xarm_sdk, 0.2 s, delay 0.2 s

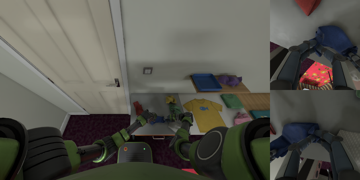R 394 -326 828, 9 36 -93, -22 -90 -37, 0, tips 0 -5 145, 12 7 146, -12 7 147. L 370 -156 875, 0 0 -100, 44 -90 0, 0, tips 0 11 144, 12 -4 146, -12 -4 146. Base. Head 0 55. Camera 105 -2 1798, 57 0 -82, 0 -100 0
right.set_servo_cartesian([393.5, -325.6, 827.7, -158.1, 0.0, -13.5])
right.set_gripper_position(0)
right.move_thumb(0.0, -5.1, 145.3)
right.move_index(11.5, 7.4, 146.1)
right.move_middle(-11.5, 6.5, 147.1)
left.set_servo_cartesian([369.6, -155.7, 875.3, -179.8, -0.1, 26.0])
left.set_gripper_position(0)
left.move_thumb(0.0, 11.1, 144.4)
left.move_index(11.5, -3.7, 146.1)
left.move_middle(-11.5, -3.8, 146.5)
base.move(0.0, 0.0, 0.0)
head.move(-0.1, 55.0)

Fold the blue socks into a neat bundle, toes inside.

right.set_servo_cartesian([393.6, -325.6, 827.5, -158.1, 0.0, -13.5])
right.move_thumb(0.0, 25.5, 124.7)
right.move_index(11.5, -15.8, 133.6)
right.move_middle(-11.5, -19.5, 132.1)
left.set_servo_cartesian([379.5, -172.1, 870.0, -179.9, 0.0, 25.2])
left.move_thumb(0.0, -18.9, 126.5)
left.move_index(11.5, 18.3, 132.6)
left.move_middle(-11.5, 19.7, 132.2)
base.move(-0.1, 0.1, 0.0)
